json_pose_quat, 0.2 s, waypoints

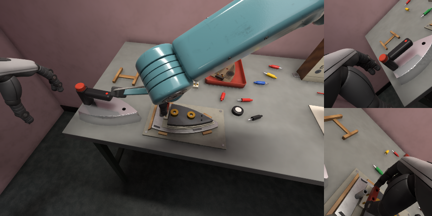R 495 -50 867, 1 -1 -100, 95 -32 1, 18, tips 15 24 124, 16 70 125, 6 45 63. L 480 245 938, 0 0 -100, -96 29 0, 84, tips 15 3 124, 24 -96 125, 7 -97 125. Base. Camera 212 -8 1205, 63 -7 -77, -10 -99 0
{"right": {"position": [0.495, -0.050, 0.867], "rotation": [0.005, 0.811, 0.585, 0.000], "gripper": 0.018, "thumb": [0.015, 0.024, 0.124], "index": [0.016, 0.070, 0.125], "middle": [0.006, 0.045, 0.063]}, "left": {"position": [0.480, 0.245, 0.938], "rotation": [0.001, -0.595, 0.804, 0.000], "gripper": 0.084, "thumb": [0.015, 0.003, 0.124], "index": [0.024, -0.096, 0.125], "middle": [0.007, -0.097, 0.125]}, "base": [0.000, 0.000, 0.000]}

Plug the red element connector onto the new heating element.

{"right": {"position": [0.496, -0.050, 0.861], "rotation": [0.005, 0.812, 0.584, 0.000], "gripper": 0.003, "thumb": [0.016, 0.040, 0.120], "index": [0.017, 0.055, 0.121]}, "left": {"position": [0.480, 0.244, 0.938], "rotation": [0.001, -0.595, 0.803, -0.006]}}
